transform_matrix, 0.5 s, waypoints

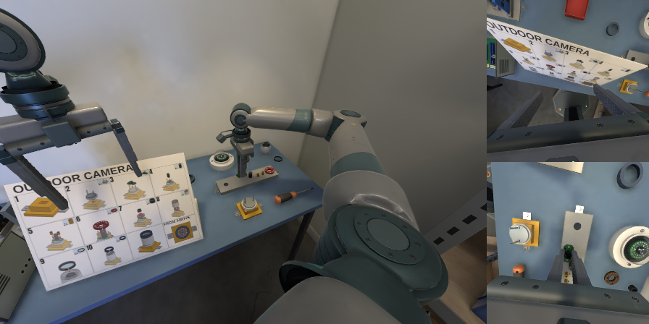R 514 -439 81, 0 0 -100, 94 -35 1, 18. L 522 -20 289, 0 0 -100, 0 -100 0, 128. Base. Camera 118 -63 548, 57 -56 -60, -70 -72 0
right matrix: 0.350 0.937 0.004 0.514 0.937 -0.350 -0.004 -0.439 -0.003 0.006 -1.000 0.081; gripper: 0.018
left matrix: 1.000 0.000 -0.002 0.522 0.000 -1.000 0.002 -0.020 -0.002 -0.002 -1.000 0.289; gripper: 0.128
base: 0.000 0.000 0.000

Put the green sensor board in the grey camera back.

right matrix: 0.341 0.940 0.003 0.419 0.940 -0.341 0.001 -0.380 0.002 0.002 -1.000 0.124; gripper: 0.013
left matrix: 1.000 0.000 -0.001 0.522 0.000 -1.000 0.001 -0.020 -0.001 -0.001 -1.000 0.289
